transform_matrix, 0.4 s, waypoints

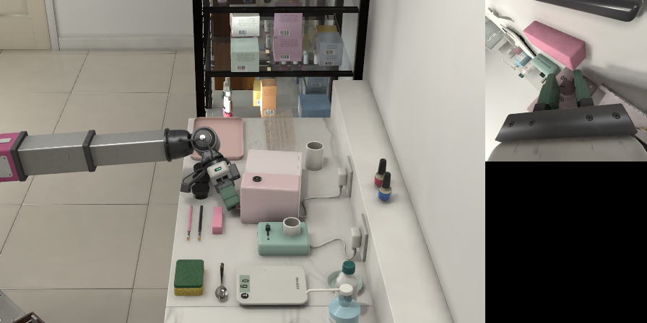R 746 561 41, 77 -21 -61, -44 53 -73, 27. Camera 1889 -554 1145, -60 61 -52, 71 70 0
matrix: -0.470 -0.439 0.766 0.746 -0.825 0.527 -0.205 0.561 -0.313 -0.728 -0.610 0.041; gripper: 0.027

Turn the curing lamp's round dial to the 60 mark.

matrix: -0.544 -0.563 0.623 0.746 -0.734 0.678 -0.029 0.560 -0.406 -0.473 -0.782 0.040; gripper: 0.000
